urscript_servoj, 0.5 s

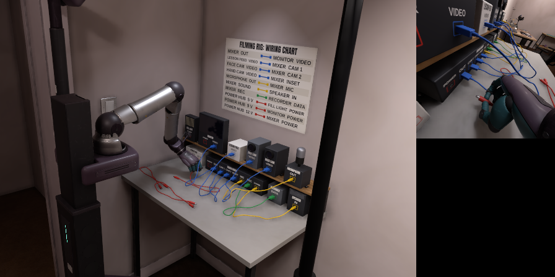R joints -1 73 26 88 84 -65 2, 598 39 26, 39 -3 -92, 4 -100 4, 0, tips 18 37 106, 19 55 108, 6 45 63, -10 41 57, -20 38 54. Torso joints 786. Base. Camera -597 -1245 858, 66 67 -34, 72 -69 5
servoj([-0.0091, 1.2719, 0.4510, 1.5338, 1.4739, -1.1280, 0.0388])
rq_move(255)
set_thumb([0.018, 0.037, 0.106])
set_index([0.019, 0.055, 0.108])
set_middle([0.006, 0.045, 0.063])
set_ring([-0.010, 0.041, 0.057])
set_little([-0.020, 0.038, 0.054])
set_torso([0.786])
set_base([0.000, 0.000, 0.0000])

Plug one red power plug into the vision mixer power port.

servoj([0.0074, 1.3260, 0.4673, 1.3788, 1.5317, -1.1131, -0.0555])
set_thumb([0.022, 0.062, 0.086])
set_index([0.025, 0.030, 0.086])
set_ring([-0.010, 0.042, 0.057])
set_little([-0.019, 0.038, 0.054])
